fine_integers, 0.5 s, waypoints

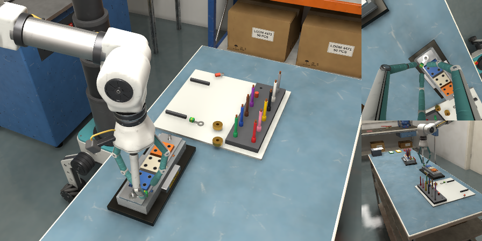R 521 -515 83, 0 0 -100, -45 89 0, 31, tips 0 -22 200, 19 11 200, -19 11 199. Base. Camera 868 -935 754, -37 64 -67, 89 46 -5
52094,-51462,8305,-7317,30546,78,3129,0,-2221,19966,1910,1086,19971,-1901,1099,19932,0,0,0

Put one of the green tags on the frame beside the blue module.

52088,-51457,7483,-7459,30537,72,3106,0,-2258,19999,1871,1108,19975,-1892,1100,19938,2,5,1
